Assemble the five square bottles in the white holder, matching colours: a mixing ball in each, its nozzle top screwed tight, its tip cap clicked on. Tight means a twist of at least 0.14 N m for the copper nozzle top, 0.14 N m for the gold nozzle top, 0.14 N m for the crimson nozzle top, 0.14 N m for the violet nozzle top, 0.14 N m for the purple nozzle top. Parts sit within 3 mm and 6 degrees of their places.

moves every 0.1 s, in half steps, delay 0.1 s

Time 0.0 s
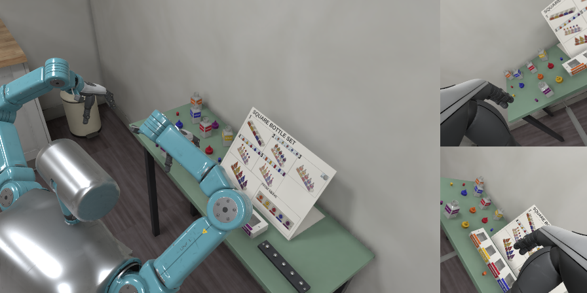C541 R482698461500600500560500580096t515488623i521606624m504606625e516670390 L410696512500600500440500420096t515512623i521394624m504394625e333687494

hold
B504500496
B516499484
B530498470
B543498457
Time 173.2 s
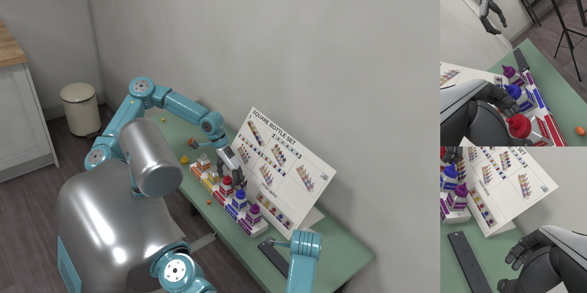C541 R572735402500600499552501585025t515527624i524567625m506566625e540713317 L523747488500600500420500560044t516483624i524424625m507424625e443690538

L500500500500424500500
L500500498500422500500t499500501e515458467
L500500500500414500500e531490481
L502500500500404498500
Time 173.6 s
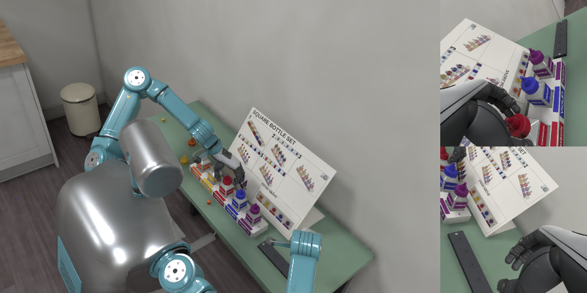C541 R572735402500600499552501585025t515527624i524567625m506566625e540713318 L523748487499600501400499507044t515483624i524424625m507424625e443675530

L502500500500396498500
L502498498500392500500
L500498500500390500500
L500500500502390500500e574500433
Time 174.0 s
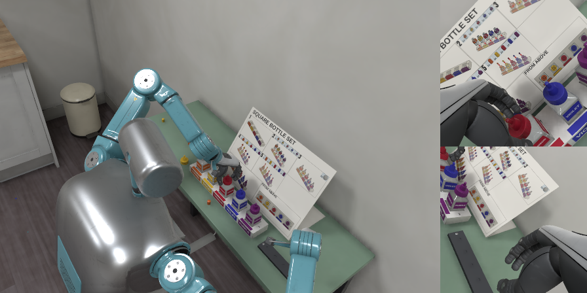C541 R572735402500600499552501585025t515527624i524567625m506566625e540713318 L523747487500600500422500438044t515483625i524424625m507424625e455671520

L500500498502390502500
L500502498500390502500
L500500498500390500500
L500500498500392500500e553540465
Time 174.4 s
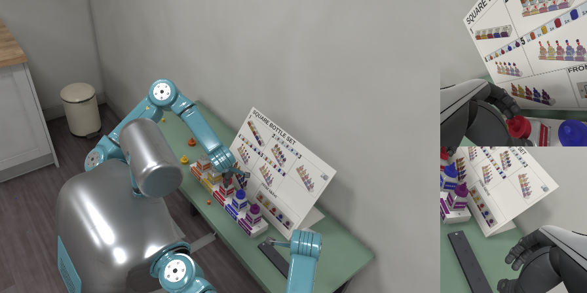C541 R572736402500600499552501585025t515527624i524567625m506566625e540713318 L523747488500600500491500400044t515483625i524424625m507424625e469673506

L500500498500392500500e550572498
L500502498498394502500
L498504500498412502500e522506464
L500500498500436500500e506460436
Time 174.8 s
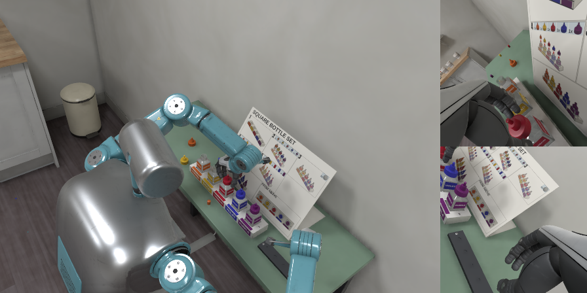C541 R573736402500600499552501585025t515527624i524567625m506566625e540714318 L523747487500600500565500424044t515483625i524424625m507424625e480684502

L502496498502464498500e498464450
L502500502
hold
hold
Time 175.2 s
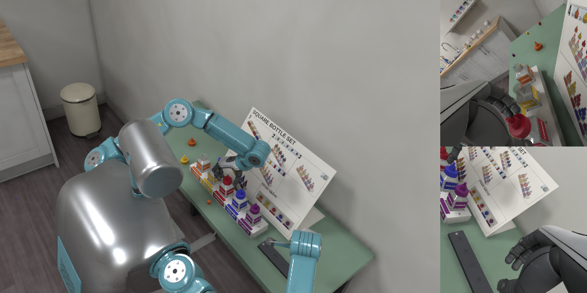C541 R572736402500600499552501585025t515527624i524567625m506566625e540714318 L523747487500600500585500448044t515483625i524424625m507424625e480679493

hold
hold
L500500500500502500500t500494500i500505500m500505500
Lt500488500i500510500m500511500
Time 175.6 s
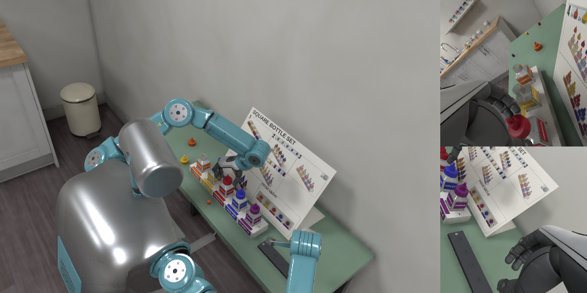C541 R572735402500600499552501585025t515527624i524567625m506566625e540714318 L523747487500600500585500447044t515483625i524424625m507424625e480679493

L500500500500504500500t500497500i500503501m500503500
L500500500500506500500t501490497i499504499m500505498e500506510
L500500500500518500500t502480494i499509498m499509497e499510520
L500502500500536500500t503469488i498516495m499516494e497512529
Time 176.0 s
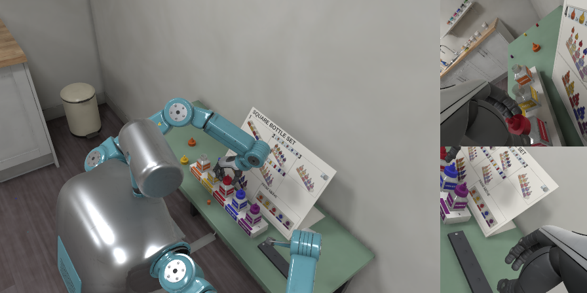C541 R572736402500600499552501585025t515527624i524567625m506566625e540714318 L523747487500600500583500445029t515475624i524431626m507430625e480679494

L498502500500566500500t503470489i498517495m499516494e491518546
L500500500500592500500
L502500502500602500500t502471489e466474530
L500500500500604500500
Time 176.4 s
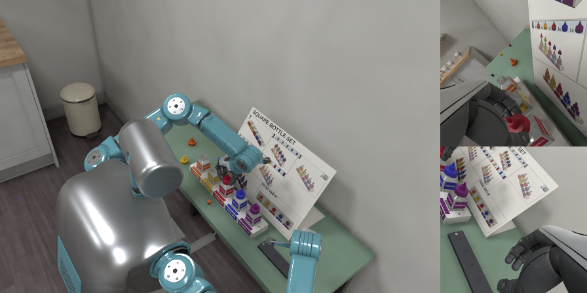C541 R573736402500600499552501585025t515527624i524567625m506566625e540713317 L523748487500600500551500414024t516472624i524433625m505433625e478681502

L500500500500606500500m500514495
L500500500500606500500
L500500500500604500500t502472489i498514496m500513495
L500502500500604500500
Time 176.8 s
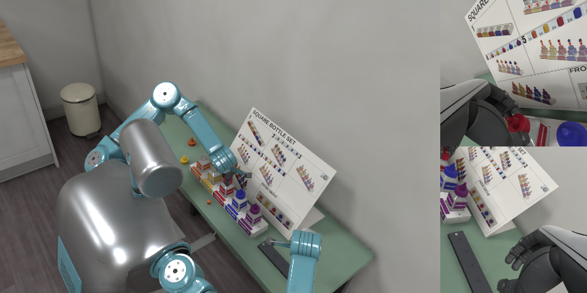C541 R572735402500600500552501585025t515527624i524567625m506566625e540714318 L523748487500600500475500403024t516472624i524433625m505433625e468676512

L500502500498604500500t501473490
L500502500498604500500t501474491e429532575
L500502500500604500500i498514496
L500502500500604500500i498513496m500512495e434540557
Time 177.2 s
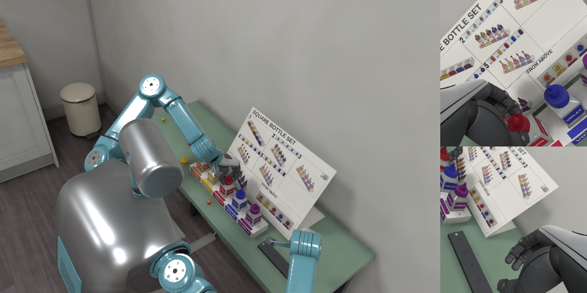C541 R572735402500600500552501585025t515527624i524567625m506566625e540714318 L523748487500600500410500457024t515472624i524433625m505433625e451683531

L500502500498598500500t501475491
L500502500498592500500
L502502500500588500500
L502500500500586500500e504566522
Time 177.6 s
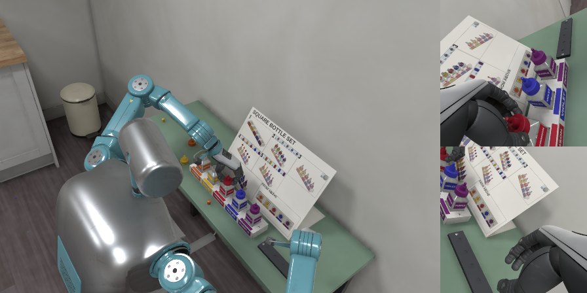C541 R572735402500600499552501585025t515527624i524567625m506566625e540713317 L523748487500600500402500518024t515472624i524433625m505433625e443690538

L502500500500586500500e517586519
L500502502500592500500
L500502500500600500500
L500502498500604500500
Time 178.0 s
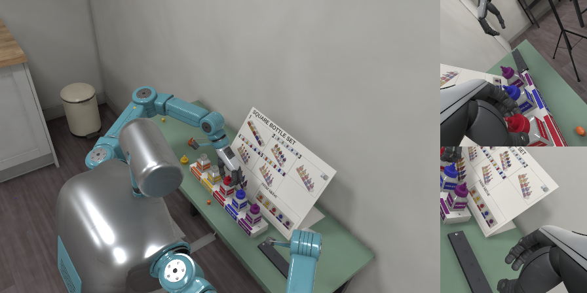C541 R572735402500600499552501585025t515527624i524567625m506566625e540714318 L523748487500600501432500574024t515472624i524433625m505433625e446705541

L500502498500606502500
L499502496500608502500e585514449
L497502496500608502500e582496442
L498500498500608502500
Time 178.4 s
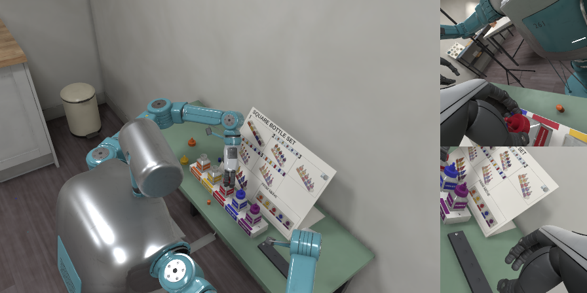C541 R572735402500600499552501585025t515527624i524567625m506566625e540713318 L523748487501600500502500600024t515472624i524433625m505433625e461711534

L500500498502604502500e573488429
L500500498502592502500e558476434
L498500498502574502500e540470447
L498500498502544502500
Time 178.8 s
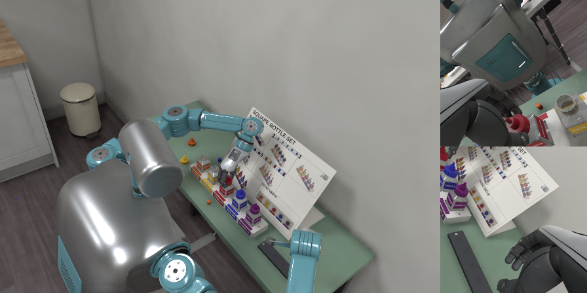C541 R573735402500600499552501585025t515527624i524567625m506566625e540714318 L523748487501600499569500573024t515472624i524433625m505433625e476709521

hold
hold
hold
Lt501478493i498511497m500510496
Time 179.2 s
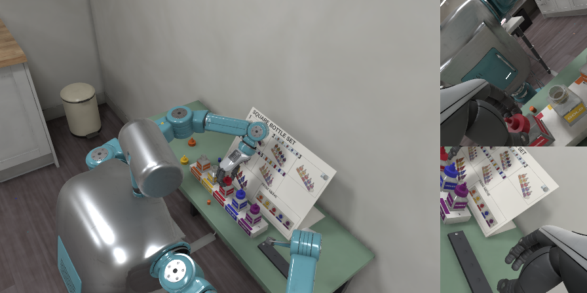C541 R572736402500600499552501585025t515527624i524567625m506566625e540714318 L523748487500600499581500558024t515472624i524433625m505433625e479706517

L500500500500496500500t500491498i499505499m500504499
L500500500500492500500t500501500i500499500m500499500
L498500500500480500500t500501500
L500500500500446500500t500501500i500498500m500498500e471496535
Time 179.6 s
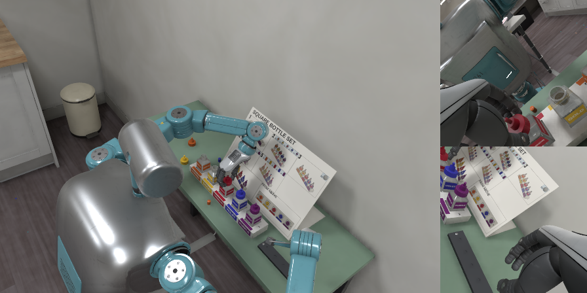C541 R572735402500600499552501585025t515527624i524567625m506566625e540714318 L523748487500600500579500561027t515474624i524432625m505432625e479706517

L500502500500412500500t500501500i500498500m500498500
L498500500500394500500t501504500i500496500m500496500
L498500500498390500500t501509500i500493500m500494500e418490568
L500498502498390500500m501495500
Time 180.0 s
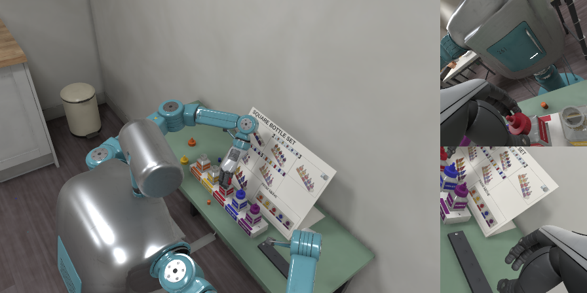C541 R572736402500600499552501585025t515527624i524567625m506566625e540714318 L523748487500600501535499594032t514476624i524429625m505429625e468706528

L500498502498390500500t500504500i500498500
L500500500498390498500e415466538
L500498500500392498500
L498498500500402498500e441428502
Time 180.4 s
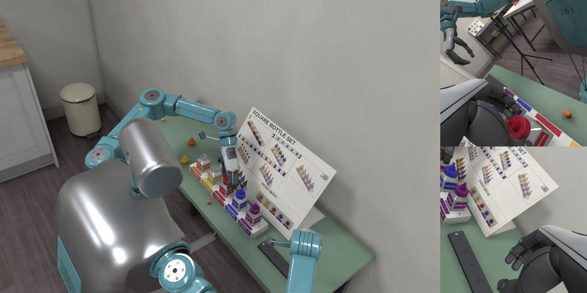C541 R572736402500600499552501585025t515527624i524567625m506566625e540714318 L523748487500600501457499590044t515483624i524424625m506424625e451701538

L500498500498412498500e459416484
L500498500498418498500
L500500500500420500500
L500498500500422500500e508440460
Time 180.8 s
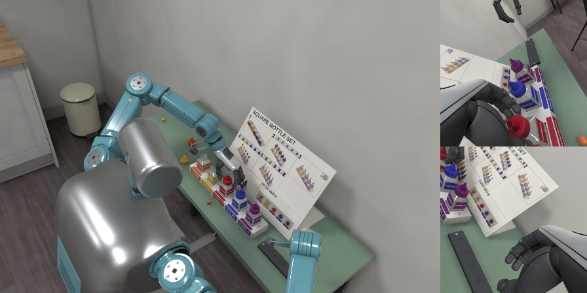C541 R572736402500600499552501585025t515527624i524567625m506566625e540713318 L523748487500600500407500537044t515483624i524424625m506424625e442681534

L498500498500416500500e522470472
L500500500500406500500
L502498500500396498500
L502498500500392498500e566458422
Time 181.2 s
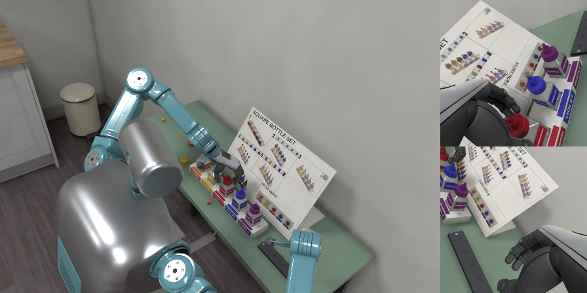C541 R572735402500600499552501585025t515527624i524567625m506566625e540713318 L523748487499600500402499483044t515483624i524424625m506424625e446675528

L502498500502390500500
L502500500502390500500e578496430
L500500498500390500500
L498502498498390502500
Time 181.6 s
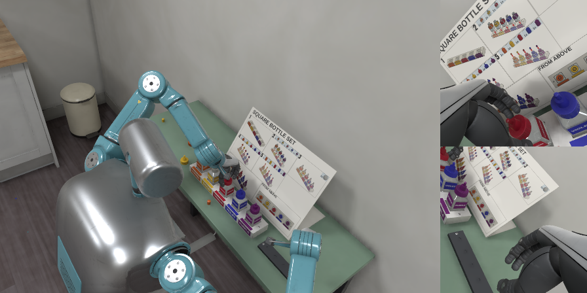C541 R572735402500600499552501585025t515527624i524567625m506566625e540713318 L523748487501600500444501417044t515483624i524424625m506424625e460670513

L498500498500390502500
L500500498500390502500
L502500498500390500500e554558481
L502500498500392500500e552584508
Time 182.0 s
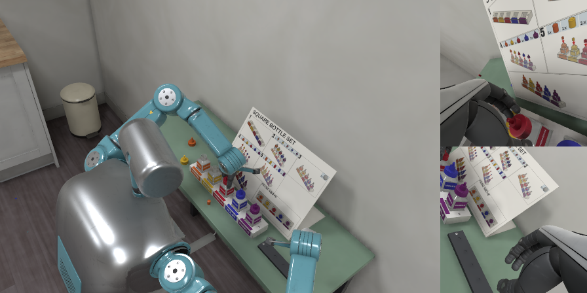C541 R572735402500600499552501585025t515527624i524567625m506566625e540713318 L523748487500600500522500402044t515483624i524424625m506424625e473674502

L498504500500402502500e534540484
L496504501500424502500e513478445
L500498498500450500500e500460439
L502496500500476498500
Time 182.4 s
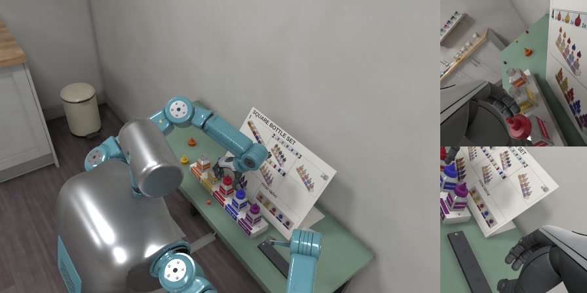C541 R572735402500600499552501585025t515527624i524567625m506566625e540713318 L523748487499600500580501440044t515483624i524424625m506424625e480681497

hold
hold
hold
L500500500500502500500t500494500i500505500m500505500
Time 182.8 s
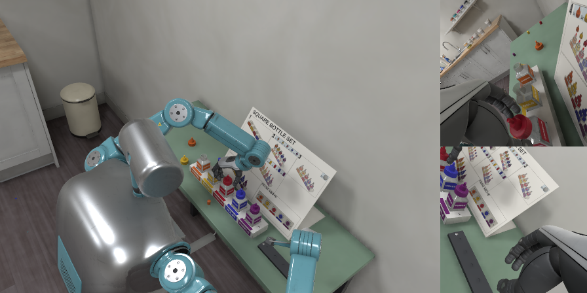C541 R572735402500600499552501585025t515527624i524567625m506566625e540714318 L523748487500600500586500449044t515483624i524424625m506424625e480678493

L500502500500504500500t500489500i500511500m500510500
L500500500500504500500t500488500i500512500m500512500
L500500500500506500500i500505500m500507500e499504508
L500500500500518500500t501493498i499503499m500501499e499508518
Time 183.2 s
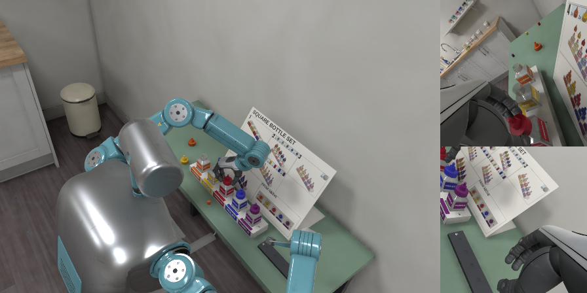C541 R572735402500600499552501585025t515527624i524567625m506566625e540714318 L523748487500600500585500447028t515476625i524432626m506432625e480678493

L500502500500536500500t502480494i498508497m500505497e497512529
L500502500500568502500t502478493i498510497m500508496e489518546
L500500502500594500500t502481494i499511497
L502500502500604500500t502477493i498515496m499511496e465472532
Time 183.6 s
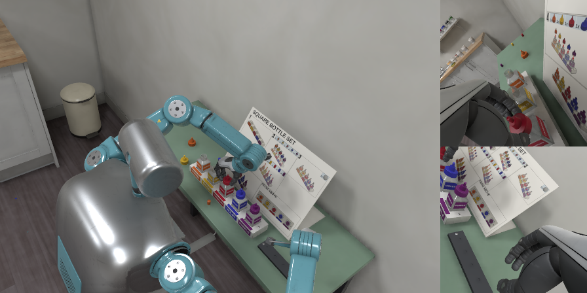C541 R572736402500600499552501585025t515527624i524567625m506566625e540714318 L523748487500600500566500425026t515473624i524432626m506433625e479681499

L500500502500606500500t502474491i498516495m499512495
L500502500500608500500t502471489i498518494m499513495
L500502502498608500500t503470488i498518494m500513495
L500500502498606500500
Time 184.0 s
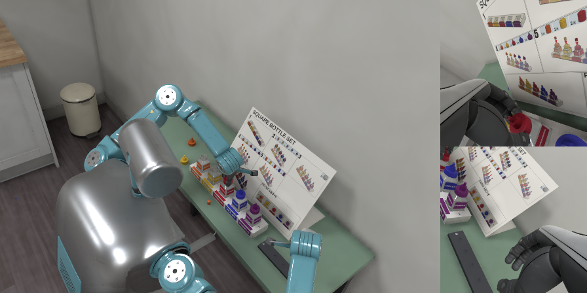C541 R572735402500600500552501585025t515527624i524567625m506566625e540714318 L523748487500600500493500400024t515473624i524432625m505434624e471676508

L502500500500606500500t503470489
L502502500500608500500e431520574
L500502500500608500500
L500502500498608500500
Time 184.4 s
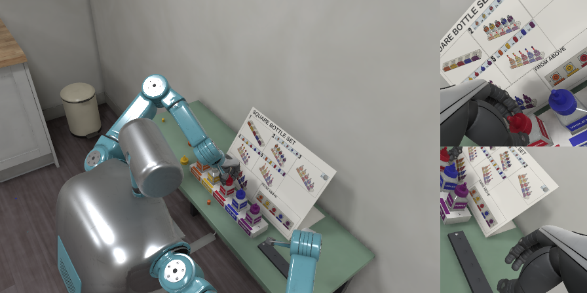C541 R572735402500600500552501585025t515527624i524567625m506566625e540713318 L523748487500600500424500435024t514473624i525433625m506434624e457678524

L500502500498606500500e435546559
L502502500500598500500
L502502500500590500500
L502502500498586500500
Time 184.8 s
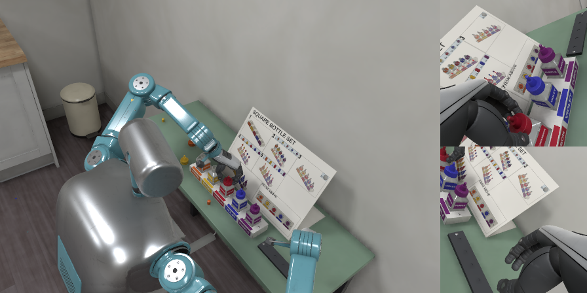C541 R572735402500600499552501585025t515527624i524567625m506566625e540714318 L523748487500600501401499514024t514473624i525433625m506434624e443689537

L502502500498584498500e506574523
L502502498500586498500e525596518
L500502500500594500500e541596505
L500502498500604500500
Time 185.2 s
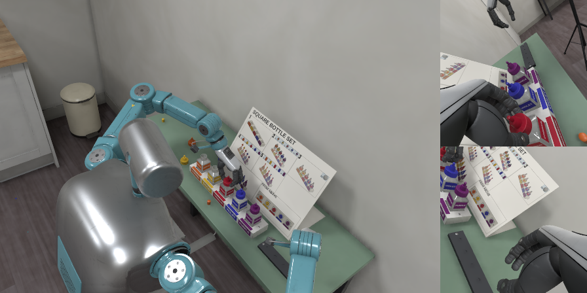C541 R572735402500600499552501585025t515527624i524567625m506566625e540714318 L523748487500600500428500570024t514473624i525433625m506434624e447707541

L499502496500608500500
L499502496500606500500
L497500496500586502500e568508458
L497500496500562502500
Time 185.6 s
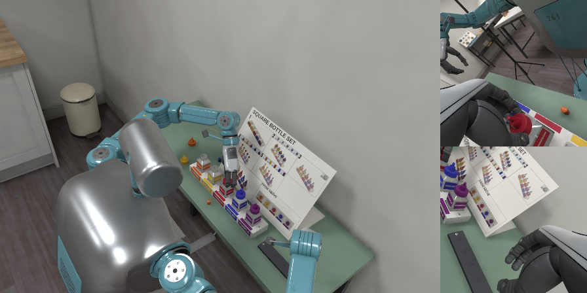C541 R572735402500600499552501585025t515527624i524567625m506566625e540714318 L524748487501600500488500599024t514473624i525433625m506434625e459713536

L498500498502548502500e538492471
L498500498502544502500
L500500498502544502500e534490470
L500500498500544500500
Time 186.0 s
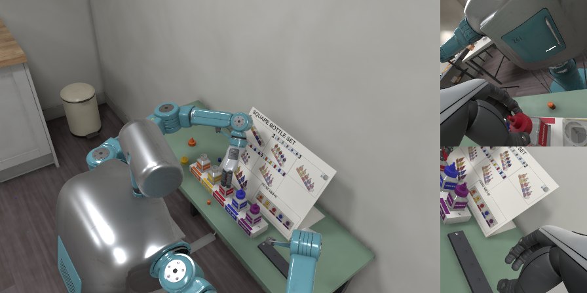C541 R572736402500600499552501585025t515527624i524567625m506566625e540714318 L523748487500600500527500596024t516473624i524433625m506435624e467712530

L498500498500544500500
L498500498502546502500i497519494m500510496
L498500498502546502500e527482467
L498500498502544500500e523474470
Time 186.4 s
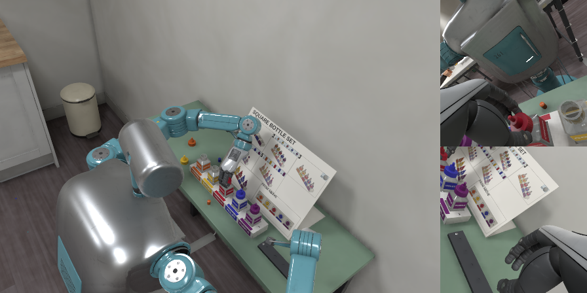C541 R572735402500600499552501585025t515527624i524567625m506566625e540714318 L523748487500600499555500583024t520473624i524432625m506436624e474712523

L498500500502534500500t495469488
L498500500500522502500e512488484
L498502500500516502500
L500500500500498500500t493469488m500508497
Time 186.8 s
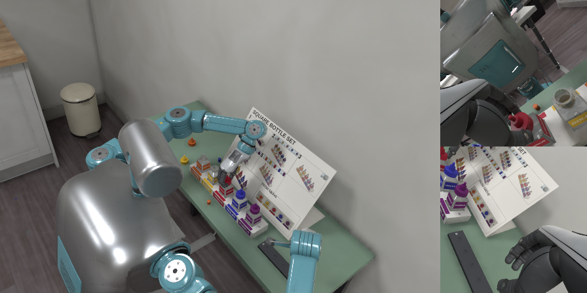C541 R572736402500600499552501585025t515527624i524567625m506566625e540714318 L523748487500600499573500568023t522473624i523432625m506437624e478708519

hold
Lt491469488
hold
hold
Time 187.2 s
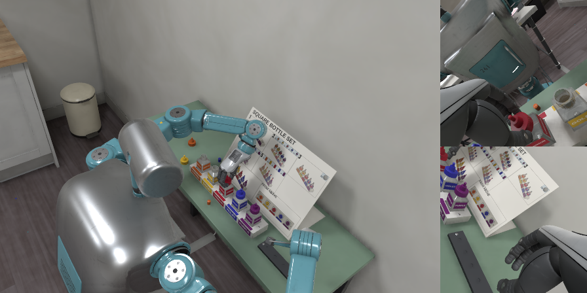C541 R572735402500600499552501585025t515527624i524567625m506566625e540714318 L524748487500600499572500569023t520473624i523432626m506437624e477708519

Lt496477493i499515496m500506498
L498498500t498492498i500505499m500502499
Lt500501500i500499500m500499500
L498496500t500501500i500499500
L500488500t499501500i500498500m500498500
L500474500500500500500t499501500i500498500m500497500
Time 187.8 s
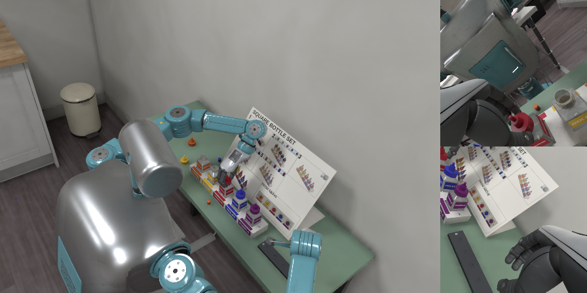C541 R572736402500600499552501585025t515527624i524567625m506566625e540714318 L523748487500600499573500569027t521475624i523430626m505436625e477707519

L500460500500490500500t498505500i500495500m500493500
L498448500500478500500t497509500i500491500m500489501
L497444505500470500500t496508500i501494500m501491501
L495442507500466500500t497504500i501498500
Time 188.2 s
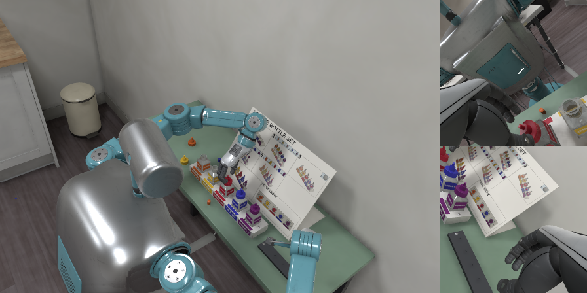C541 R572735402500600499552501585025t515527624i524567625m506566625e540714318 L523740487500600500567500574039t519480625i523424626m505428625e476704519

L492446511500462500500t498501500m501498500
L486448514500462500500
L479452522500464500500t499500500m500499500
L476460526500464500500e447476535
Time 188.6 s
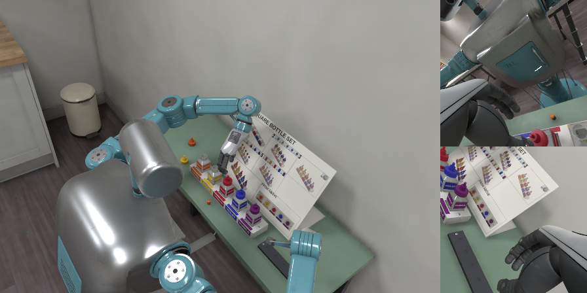C541 R572736402500600499552501585025t515527624i524567625m506566625e540714318 L521728489500600500545500589047t516484625i524422626m507423626e470699524

L471470533500462500500
L466480538498462500500
L464490540498464500500
L464500542500464500500
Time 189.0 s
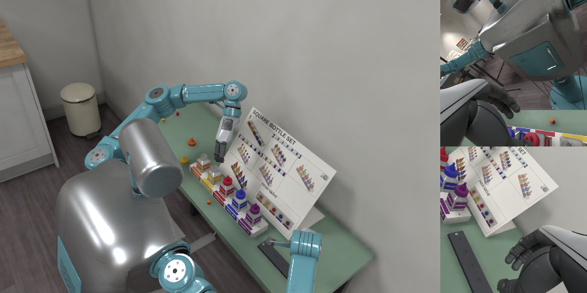C541 R572735402500600500552501585025t515527624i524567625m506566625e540713318 L515721496501600500519500598047t515484625i524422626m506423626e458695532

L464506542500464500500
L462512541500464500500e426506532
L464518540500464502500
L464520540500464500500
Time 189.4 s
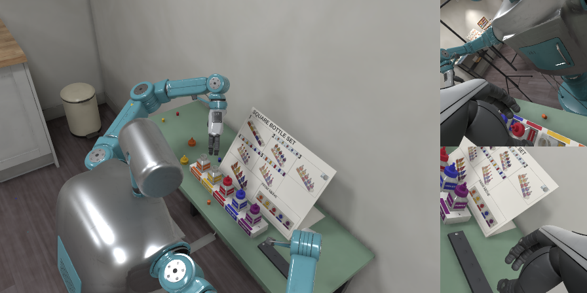C541 R572735402500600500552501585025t515527624i524567625m506566625e540713317 L507722505501600500492500600047t515484625i524422626m506423626e443697540

L466524540498462500500
L466526538498462500500
L468528538500464500500
L467530536500464500500
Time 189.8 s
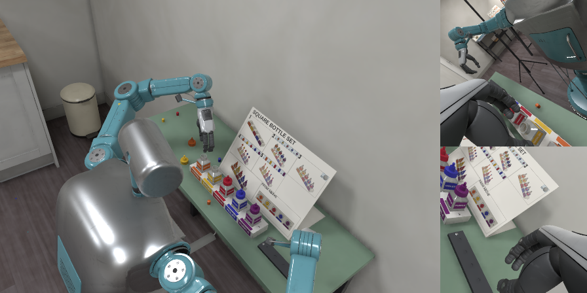C541 R572736402500600499552501585025t515527624i524567625m506566625e540713317 L500727513500600500464500593047t515484625i524422626m506423626e428701545

L469532535500464500500
L469534535500464500500e433514501
L471536533500464502500
L471538531500464500500
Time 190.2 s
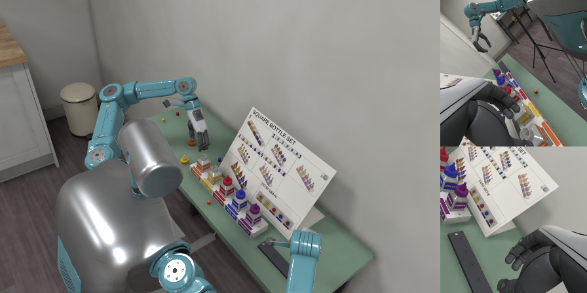C541 R572736402500600499552501585025t515527624i524567625m506566625e540713317 L493734521500600500441500580047t515484625i524422626m506423626e413705546

L473540531500462500500
L473542531500462500500
L474544529500464500500
L474544529500464500500
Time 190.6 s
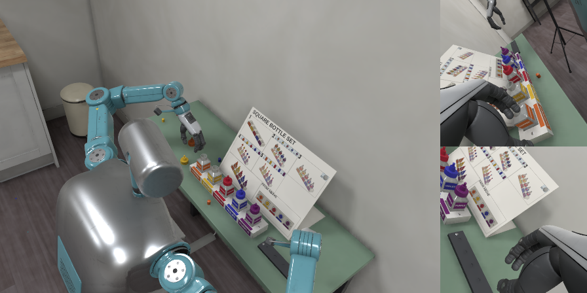C541 R572735402500600499552501585025t515527624i524567625m506566625e540714318 L487743528500600500421500561047t515484625i524422626m506423626e400710544

L476546526500464502500
L478546524500464500500
L481542521500468500500
L485536517500474500500
